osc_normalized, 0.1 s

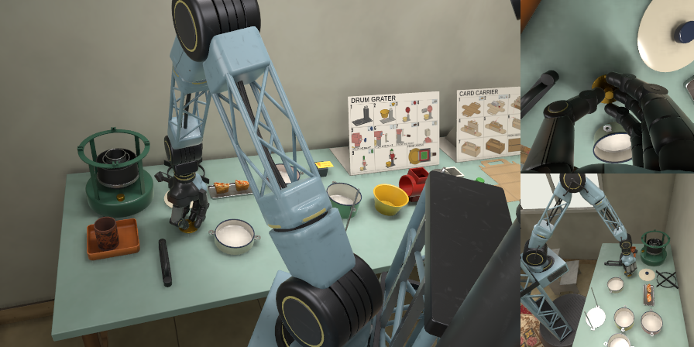R 524 -360 817, -1 -6 -100, -16 -99 6, 13, tips 0 -16 175, 30 7 177, 0 20 178, -30 6 177. Base. Camera 100 451 1695, 20 -77 -60, -94 -32 10

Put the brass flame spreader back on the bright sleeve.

[-0.003, -0.001, 0.018, 0.000, 0.000, 0.000, 1.00, 0.000, 0.000, 0.000, 0.000, 0.000, 0.000, 0.000, 0.000, 0.000, 0.000, 0.000, 0.000, 0.000, 0.000, 0.000]
